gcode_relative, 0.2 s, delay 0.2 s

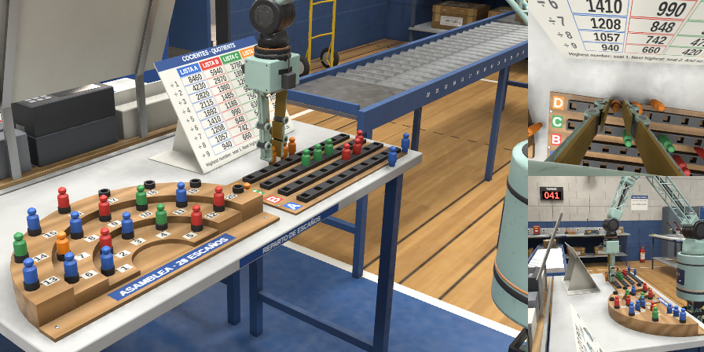R 703 143 891, 0 0 -100, 0 -100 0, 32. Base. Camera -308 1374 1487, 59 -71 -39, -76 -64 0

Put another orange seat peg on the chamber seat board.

G91 G1 X0.0 Y0.0 Z4.1 A0.0 B0.0 C0.0 S14.7
